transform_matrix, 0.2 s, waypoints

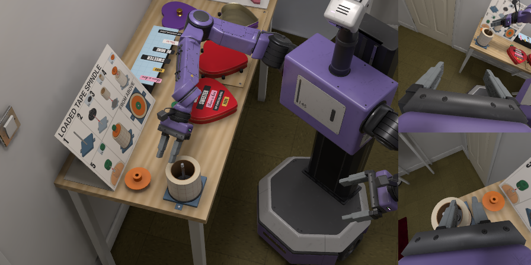R 624 -198 166, 69 25 -68, 32 -95 -3, 34. L 421 323 307, 51 -61 -61, -72 -69 10, 94. Base. Camera 1134 616 1524, -38 -48 -79, -74 67 -4
right matrix: 0.653 0.318 0.688 0.624 0.195 -0.947 0.253 -0.198 0.732 -0.031 -0.680 0.166; gripper: 0.034
left matrix: 0.476 -0.720 0.505 0.421 -0.389 -0.687 -0.614 0.323 0.789 0.095 -0.607 0.307; gripper: 0.094
base: 0.000 0.000 0.000

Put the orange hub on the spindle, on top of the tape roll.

right matrix: 0.625 0.193 0.756 0.657 0.113 -0.981 0.157 -0.246 0.772 -0.013 -0.635 0.157; gripper: 0.060
left matrix: 0.476 -0.720 0.505 0.421 -0.389 -0.687 -0.613 0.323 0.789 0.095 -0.607 0.307
